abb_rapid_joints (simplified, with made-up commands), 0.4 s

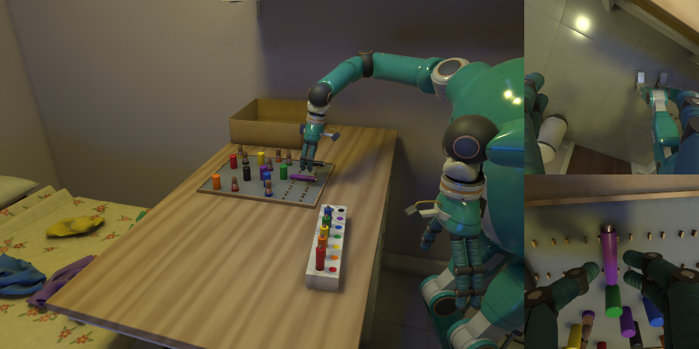R joints 81 83 -63 114 82 -78 -13, 484 -303 851, 14 -2 -99, 41 91 4, 24, tips 0 -21 146, 12 19 147, -12 20 147. L joints 112 109 -87 125 -75 83 -51, 375 378 955, 0 0 -100, 0 -100 0, 126, tips 0 75 145, 12 -74 147, -12 -74 147. Torso joints 419. Camera 706 899 1411, -5 -90 -44, -100 8 -4
T_ROB_R: MoveAbsJ [80.9,82.6,-62.7,114.4,81.5,-77.9,-12.5], v10, fine, tool0;
T_ROB_R: g_MoveTo 23.6;
T_ROB_R: Set_thumb [0.0,-21.2,146.0];
T_ROB_R: Set_index [11.5,19.3,146.8];
T_ROB_R: Set_middle [-11.5,19.6,147.0];
T_ROB_L: MoveAbsJ [112.2,109.5,-87.4,125.0,-75.2,83.2,-51.3], v10, fine, tool0;
T_ROB_L: g_MoveTo 126.1;
T_ROB_L: Set_thumb [0.0,75.1,145.5];
T_ROB_L: Set_index [11.5,-74.0,146.6];
T_ROB_L: Set_middle [-11.5,-74.0,146.6];
Set_torso [419.5];

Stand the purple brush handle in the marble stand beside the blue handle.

T_ROB_R: MoveAbsJ [77.2,79.0,-64.6,110.1,77.2,-74.2,-13.7], v150, fine, tool0;
T_ROB_R: g_MoveTo 23.7;
T_ROB_R: Set_index [11.5,19.2,146.8];
T_ROB_R: Set_middle [-11.5,19.5,147.0];
